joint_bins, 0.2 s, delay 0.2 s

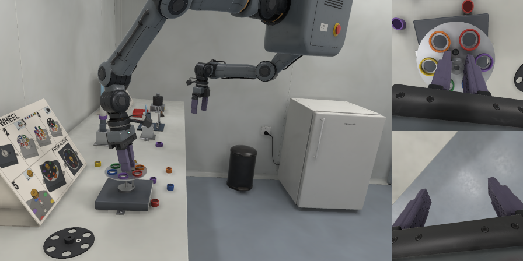R joints 35 -14 -16 54 -73 -91 -105, 516 25 164, 1 2 -100, 32 -95 -2, 94. L joints 8 90 -61 82 -47 12 119, 173 636 118, -17 -12 -98, -58 82 0, 23. Torso joints 593. Base. Camera -610 1079 513, 70 -65 -29, -66 -75 7

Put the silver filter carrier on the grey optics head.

128 128 128 128 128 128 128 255 128 128 128 128 128 128 128 0 128 128 128 128
